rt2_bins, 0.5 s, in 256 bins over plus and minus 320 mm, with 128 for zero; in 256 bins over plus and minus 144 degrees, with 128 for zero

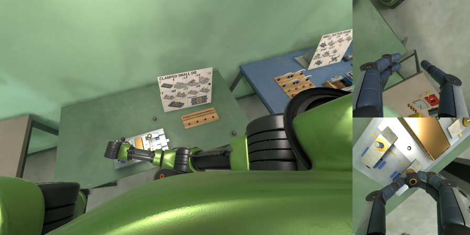R 306 272 117, -8 -11 -99, -58 -81 14, 23, tips 0 -20 145, 12 20 146, -12 19 147. L 90 718 351, 0 0 -100, -80 60 0, 40, tips 0 29 145, 12 -28 146, -12 -29 147. Base. Camera 92 -11 957, 42 -11 -90, -25 -97 0

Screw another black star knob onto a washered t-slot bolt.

0 128 128 122 128 128 128 238 128 128 128 128 128 128 128 128 128 128 128 128 128 128 128 173 128 128 128 128 128 128 128 128 128 128 128 128
